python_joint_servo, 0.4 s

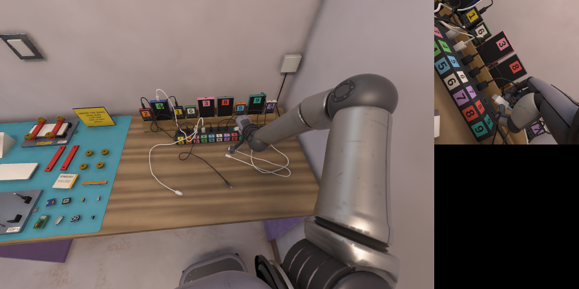R joints 121 34 11 106 -7 45 -36, 590 -242 927, 45 -12 -88, 89 6 45, 5, tips 16 26 91, 15 49 92, 6 37 53, -8 36 47. Torso joints 819. Base. Head -15 53. Camera 123 -21 1483, 58 -15 -80, -26 -97 0
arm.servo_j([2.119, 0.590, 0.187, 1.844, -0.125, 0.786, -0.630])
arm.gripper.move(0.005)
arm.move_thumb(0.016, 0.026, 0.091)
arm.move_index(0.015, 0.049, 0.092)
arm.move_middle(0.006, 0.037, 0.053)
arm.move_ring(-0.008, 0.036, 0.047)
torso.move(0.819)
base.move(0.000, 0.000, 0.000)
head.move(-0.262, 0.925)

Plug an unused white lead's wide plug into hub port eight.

arm.servo_j([2.134, 0.559, 0.074, 1.787, -0.734, 0.708, -0.776])
arm.gripper.move(0.000)
arm.move_thumb(0.017, 0.045, 0.080)
arm.move_index(0.019, 0.032, 0.081)
